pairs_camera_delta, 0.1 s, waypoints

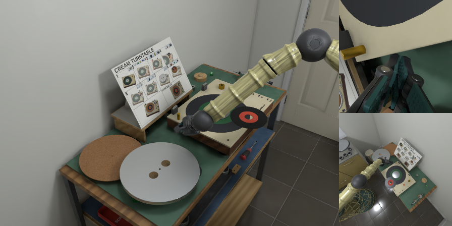R 54 77 1476, -34 20 92, 4 98 -19, 3. Base. Camera 1042, -1 -80 -60

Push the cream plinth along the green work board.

position x=+23 y=+19 z=-23 rotation rx=+4.2 ry=-0.8 rz=+1.9 grip=+2 | base forward=+0 left=+0 turn_left=+0.1
